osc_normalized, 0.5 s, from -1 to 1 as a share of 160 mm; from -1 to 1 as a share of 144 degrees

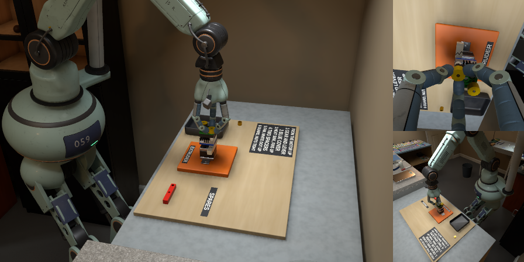R 477 131 136, 0 0 -100, -100 -1 0, 16, tips 0 -17 147, 14 8 147, -13 8 146. Base. Camera 1110 -698 717, -56 67 -49, 78 63 -3

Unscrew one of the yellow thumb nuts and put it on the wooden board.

[-0.001, -0.002, 0.003, 0.000, -0.001, -0.138, 0.64, 0.000, -0.090, 0.022, 0.084, 0.057, 0.034, -0.084, 0.045, 0.033, 0.000, 0.000, 0.000]
